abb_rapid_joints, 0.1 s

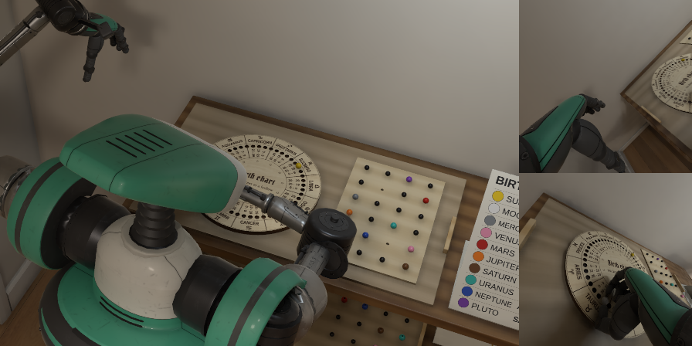R joints 83 -1 -87 96 37 -107 105, 442 129 18, 0 1 -100, 96 -27 0, 12, tips 17 28 107, 17 66 108, 6 44 71, -10 41 62, -21 39 57. L joints 100 93 -53 116 91 -88 23, 431 397 286, 0 1 -100, -100 0 0, 96, tips 15 12 123, 21 -106 124, 4 -106 125, -13 -107 122, -28 -104 102. Torso joints 190. Base. Camera -614 -561 1414, 61 33 -72, 53 -85 5
T_ROB_R: MoveAbsJ [83.0,-0.7,-86.9,96.4,36.6,-106.6,104.7], vmax, fine, tool0;
T_ROB_R: g_MoveTo 12.1;
T_ROB_R: Set_thumb [17.4,27.8,106.5];
T_ROB_R: Set_index [17.3,66.0,108.3];
T_ROB_R: Set_middle [6.5,43.7,71.2];
T_ROB_R: Set_ring [-9.9,40.8,62.0];
T_ROB_R: Set_little [-21.2,39.0,56.5];
T_ROB_L: MoveAbsJ [100.4,93.4,-53.2,116.1,91.3,-88.4,23.1], vmax, fine, tool0;
T_ROB_L: g_MoveTo 96.0;
T_ROB_L: Set_thumb [15.1,12.0,123.1];
T_ROB_L: Set_index [21.1,-105.7,124.2];
T_ROB_L: Set_middle [4.0,-106.2,125.3];
T_ROB_L: Set_ring [-12.5,-106.9,121.6];
T_ROB_L: Set_little [-28.1,-104.4,102.2];
Set_torso [189.8];
Set_base [0.0,0.0,0.0];

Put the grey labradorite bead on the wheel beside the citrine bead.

T_ROB_R: MoveAbsJ [83.3,-0.8,-86.4,96.5,36.9,-107.1,104.4], vmax, fine, tool0;
T_ROB_R: g_MoveTo 11.8;
T_ROB_R: Set_thumb [17.4,28.0,106.4];
T_ROB_R: Set_index [17.2,66.2,108.2];
T_ROB_R: Set_middle [6.5,43.7,74.1];
T_ROB_R: Set_ring [-9.9,40.8,64.5];
T_ROB_R: Set_little [-20.9,38.5,58.5];
Set_base [0.1,-0.2,0.0];
